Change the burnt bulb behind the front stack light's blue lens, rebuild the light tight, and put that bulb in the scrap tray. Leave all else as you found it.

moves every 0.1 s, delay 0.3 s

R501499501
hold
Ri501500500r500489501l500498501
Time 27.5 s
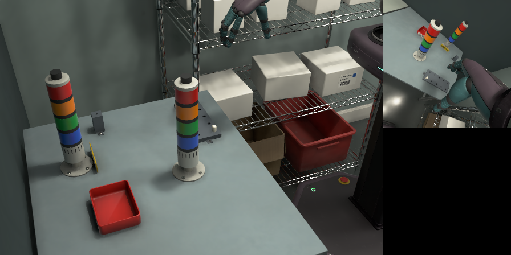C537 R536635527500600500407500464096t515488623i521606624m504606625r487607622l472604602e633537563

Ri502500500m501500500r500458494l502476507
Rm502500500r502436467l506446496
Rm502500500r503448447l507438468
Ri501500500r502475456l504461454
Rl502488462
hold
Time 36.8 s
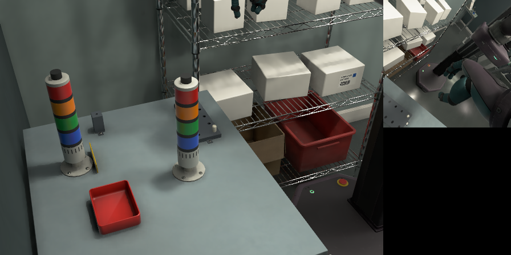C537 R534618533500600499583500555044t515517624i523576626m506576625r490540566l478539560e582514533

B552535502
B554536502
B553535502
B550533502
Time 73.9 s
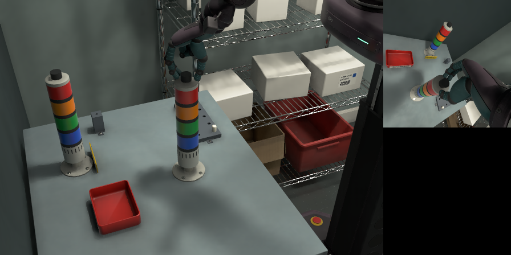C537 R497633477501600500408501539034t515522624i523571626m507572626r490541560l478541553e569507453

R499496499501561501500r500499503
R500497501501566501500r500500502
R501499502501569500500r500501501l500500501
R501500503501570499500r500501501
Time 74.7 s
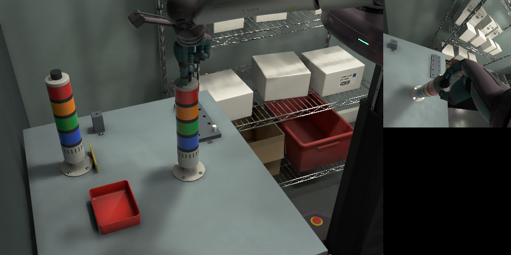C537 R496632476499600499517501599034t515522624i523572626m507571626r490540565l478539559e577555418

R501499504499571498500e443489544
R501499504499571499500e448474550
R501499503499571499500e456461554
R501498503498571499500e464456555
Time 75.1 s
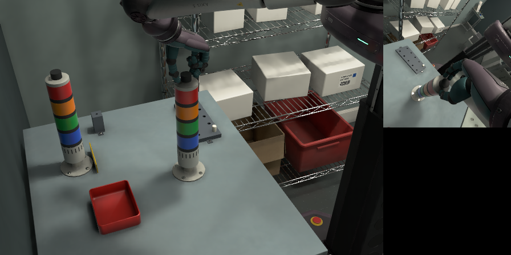C537 R496632476498600500583501556034t515522624i523572625m507571626r490540566l478539559e558558426

R501498502498571499500e474462548
R501498502498571499500
R501498502499571500500
R501498502499571500500
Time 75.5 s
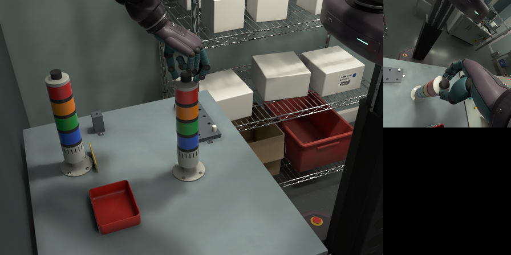C537 R496632476499600501598501479034t515522624i523572625m507571626r490540566l478539559e543548442

R501499502499571500500
R501499502499571500500
R501499501499571500500e519477493
R501499501499571500500
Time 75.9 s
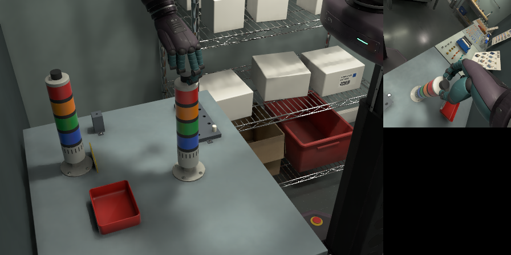C537 R496632476500600501552501414034t515522624i523572626m507571626r490540566l478539559e540539451

R501499502500571500500
R501499502500570500500e538479476
R502499502500570501500
R502499502500570501500e551484468
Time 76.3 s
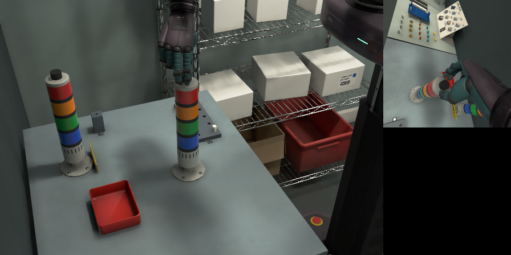C537 R496632476500600500473500404034t515522624i523572625m507571626r490540566l478539559e545531450

R503499502501570500500
R503499502501570500500
R502500502501565500500
R502501503501561500500
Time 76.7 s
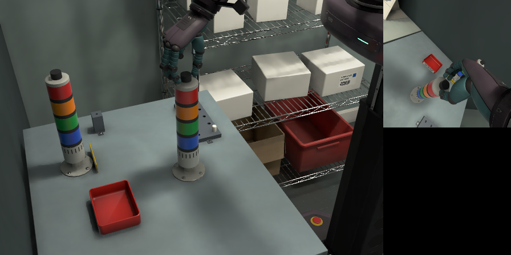C537 R496632476500600499412500453034t515522624i523572626m507571626r490540566l478539559e559525442

R499499502501557501500
R498497502501557502500e488466548
R499496501502559501500
R502497500501563500500
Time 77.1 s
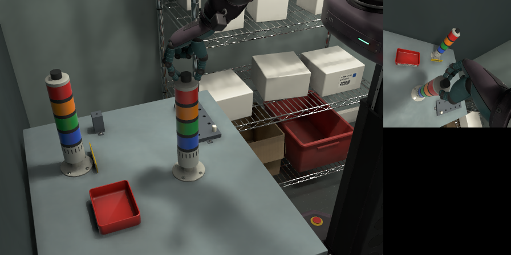C537 R497633477501600499403501526034t515522624i523572625m507571626r490540566l478539559e572516440

R504499498500565498500
R504500498500559498500
R503500498499548498500
R502500499500530498500
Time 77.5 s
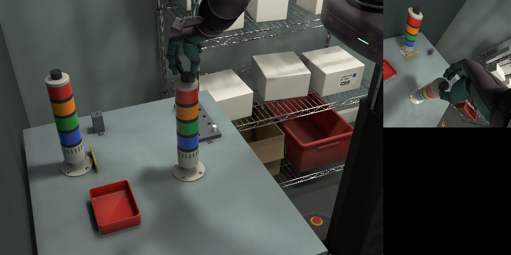C537 R496632477498600500443499582034t515522624i523572625m507571626r490540566l478539559e567508453

R501500500500515499500
hold
hold
hold
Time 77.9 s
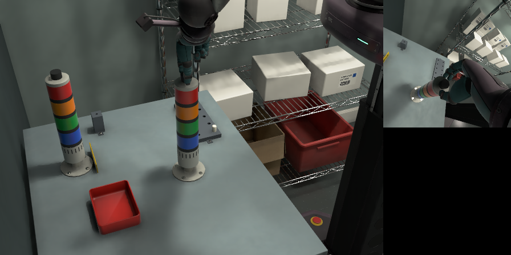C537 R497632477499600500491500600034t515522624i523572625m507571626r490540566l478539559e561513452

R499499502t500507500i500493500m500492500
R499499503t500502500i500498500m500498500
R499499503499499499500t500509498i500495499m499495498r500500498l501500499
R500500502499498499500t500504500i500494500m500494500r499500500l501500500
R500500501500496500500t500500501i500495500m500495500
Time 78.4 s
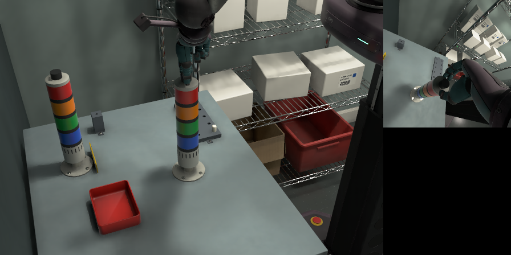C537 R497632476500600500493500600032t515523624i523571626m507570626r490540566l478539559e560514452

R501499502500493500500t500497501i500496501m500496501r500500501l500500501
R501499501500485500500t500504499i500499499m500499499
R501500501500477500500t501513496i499494498m500495497r500501498l500500498
R500500501500465500500t501517495i499493497m500493497r500500497
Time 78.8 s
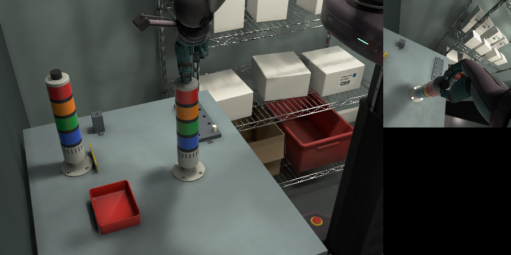C537 R496632477500600500491500600021t515527624i523564626m506564626r490540566l479539559e560514453

R500499502500454501500l501500497e518485505
R499498502499443501500i499493498r500500497l501501497
R500499502499436501500t501516495i499493498m499493497r500500497
R501500501499436500500t501520494i499493498m499493497l500500498
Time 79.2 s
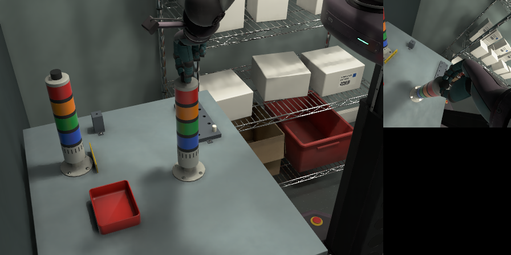C537 R496632477501600500468500595019t516528624i523563625m506562625r490540564l479539558e563511453

R503500500500438499500t502523493i499493498r500500497l500500498e517524458
R503499501500438499500t502524492m500493497l500500498e501528466
R501498501500435500500t501522493i499490497r500501497l500501498
R500498502499431501500m500490496l500501498e464524501
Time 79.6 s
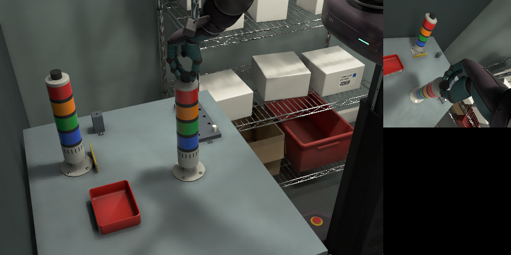C537 R496632477500600500415500553018t515527624i523561624m506560624r490540561l479540555e570509450

R501498502499429502500r500501498
R501499502499428501500
R501499502498428501500e450519529
R501499502498427500500m500491496r500501499l500501499
